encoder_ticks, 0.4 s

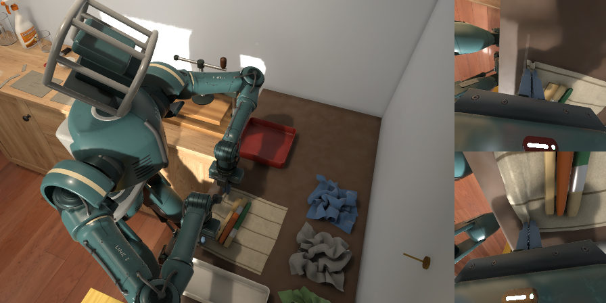R joints 81 31 -106 127 -108 79 12, 292 -80 13, -1 0 -100, 100 -4 -1, 2. L joints 78 42 -102 130 69 -81 -2, 302 128 13, 1 1 -100, 100 -5 1, 2. Torso joints 397. Base. Camera 529 -540 1017, -21 63 -75, 95 33 1
2973,2400,847,3497,821,2948,2181,2,2934,2525,884,3532,2834,1124,2028,2,397,0,0,2048

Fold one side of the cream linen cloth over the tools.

2984,2409,878,3463,915,2954,2122,1,2951,2521,910,3494,2929,1112,1977,1,396,0,0,2048
